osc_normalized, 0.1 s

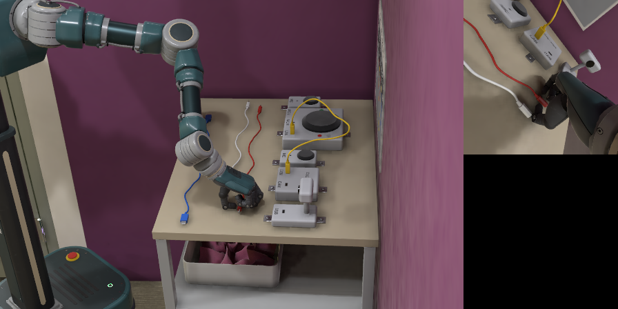R 214 -693 796, -5 -6 -100, 75 -66 0, 13, tips 17 27 106, 17 67 107, 6 44 74, -10 40 66, -22 39 60. Base. Camera -860 -1865 1981, 56 63 -54, 72 -70 -6

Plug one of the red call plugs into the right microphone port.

[0.000, 0.000, 0.000, 0.000, 0.000, 0.000, 0.74, 0.000, 0.010, 0.000, 0.003, -0.011, 0.001, 0.000, 0.000, 0.000, 0.000, 0.000, 0.000, 0.000, 0.000, 0.000, 0.000, 0.000, 0.000]
